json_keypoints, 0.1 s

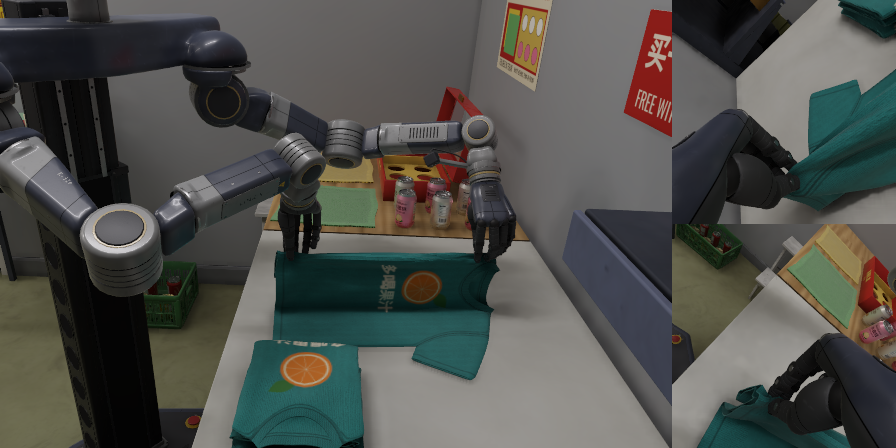R 292 208 932, 4 -5 -100, -70 71 -6, 0, tips 15 35 125, 22 49 125, 7 51 126, -13 47 121, -28 49 110. L 557 462 931, 8 -1 -100, -69 72 -6, 0, tips 15 -36 125, 21 -52 126, 2 -49 126, -12 -47 122, -28 -49 110. Base. Camera 958 -424 1420, -60 68 -42, 74 67 4
{"right": {"points": [286.8, 213.4, 1051.4, 299.0, 200.6, 932.3, 285.1, 214.9, 931.0], "thumb": [15.2, 35.5, 124.9], "index": [22.0, 49.3, 125.4], "middle": [7.3, 50.8, 126.3], "ring": [-12.6, 47.1, 121.3], "little": [-27.8, 48.6, 109.5]}, "left": {"points": [546.7, 463.4, 1050.8, 549.7, 469.5, 930.6, 563.5, 455.1, 931.9], "thumb": [15.3, -36.2, 125.1], "index": [21.1, -52.4, 126.3], "middle": [1.6, -49.4, 125.9], "ring": [-12.4, -46.7, 122.0], "little": [-28.0, -49.2, 109.5]}, "base": [0.0, 0.0, 0.000]}

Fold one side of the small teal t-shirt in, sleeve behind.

{"right": {"points": [273.0, 227.0, 1045.6, 287.5, 211.8, 927.0, 273.6, 226.1, 925.2], "thumb": [20.3, 76.7, 102.2], "index": [17.8, 26.4, 113.4], "middle": [4.7, 37.1, 118.7], "ring": [-12.5, 47.6, 121.1]}, "left": {"points": [533.8, 476.7, 1045.6, 538.1, 480.8, 925.3, 551.9, 466.4, 927.0], "thumb": [20.5, -79.0, 101.6], "index": [18.5, -25.9, 112.8], "middle": [5.6, -36.9, 118.5], "ring": [-12.4, -46.5, 121.9], "little": [-27.1, -50.0, 109.5]}, "base": [-0.1, -0.1, 0.000]}
